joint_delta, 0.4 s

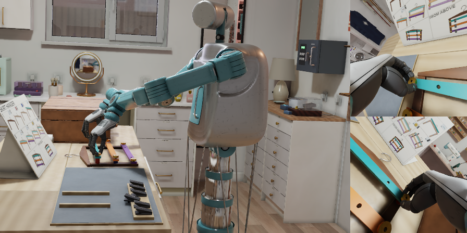R joints 39 34 -40 83 35 -59 18, 566 -245 59, 0 0 -100, 98 21 0, 16, tips 14 31 124, 24 61 125, 6 63 125. L joints 73 4 -98 65 41 -91 119, 541 72 61, 1 1 -100, -66 -75 -1, 17, tips 16 -32 124, 24 -63 125, 7 -63 124. Torso joints 411. Base. Camera 559 2048 530, -16 -97 -15, -99 16 5

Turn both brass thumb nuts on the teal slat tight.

R491361539488166251950485t502517494i499492497m499491496 L557655410699452782223484t500485495i498509497m499508497 T498 B500500500
